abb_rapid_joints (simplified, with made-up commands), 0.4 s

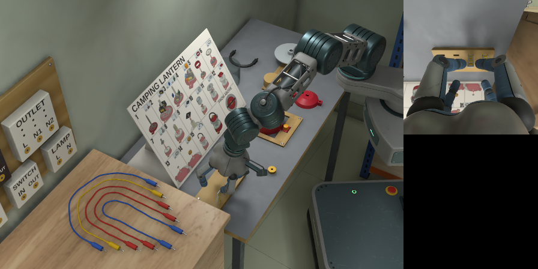R joints 21 -67 54 62 25 58 11, 635 244 67, 19 -12 -97, 96 22 16, 58, tips 0 -26 157, 27 0 157, 0 51 158, -51 0 157. Torso joints 577. Base. Camera 673 1286 1370, 1 -68 -73, -100 2 -3
MoveAbsJ [21.5,-67.3,53.9,62.5,25.1,58.4,11.4], v10, fine, tool0;
g_MoveTo 58.4;
Set_thumb [0.0,-26.3,157.3];
Set_index [26.5,0.0,157.5];
Set_middle [0.0,51.1,157.6];
Set_ring [-51.3,0.0,157.4];
Set_torso [577.2];
Set_base [0.0,0.0,0.0];

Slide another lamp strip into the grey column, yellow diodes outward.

MoveAbsJ [21.5,-67.4,53.9,62.5,25.0,58.4,11.5], v10, fine, tool0;
g_MoveTo 52.8;
Set_thumb [0.0,-20.3,157.3];
Set_index [19.5,0.0,157.5];
Set_middle [0.0,51.4,157.6];
Set_ring [-50.9,0.0,157.4];
